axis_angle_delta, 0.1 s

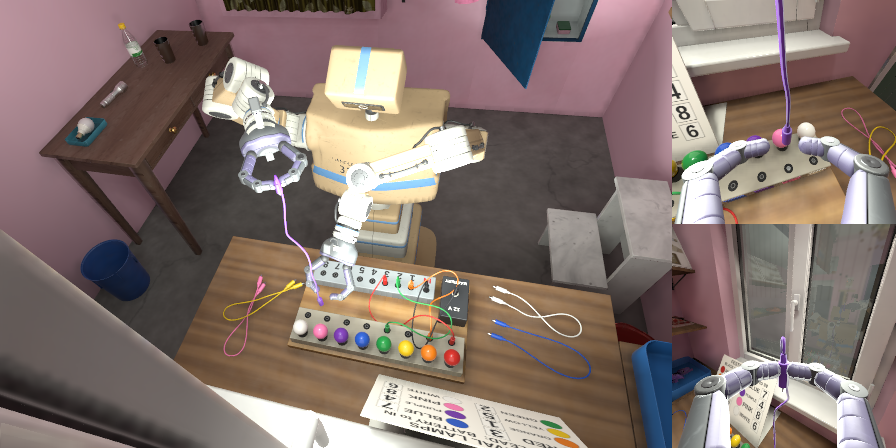R 561 -58 565, 86 50 -7, 50 -86 -1, 5, tips 0 -11 130, 0 10 131. L 566 -29 179, 81 -21 -55, -25 -97 0, 29, tips 0 23 130, 0 -22 130. Base. Camera 963 190 1048, -56 -22 -80, -23 97 -10

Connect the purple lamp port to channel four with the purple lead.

right position: -0.1 0.0 0.1; rotation: -0.92 -0.32 0.23 0.1; gripper: 0.0; thumb: 0.0 0.8 -0.5; index: 0.0 -1.4 -0.9
left position: 1.4 -0.4 -1.0; rotation: -0.37 -0.75 -0.54 0.5; gripper: 2.9; thumb: 0.0 0.0 0.0; index: 0.0 0.0 0.0
base: 0.0 0.0 0.0
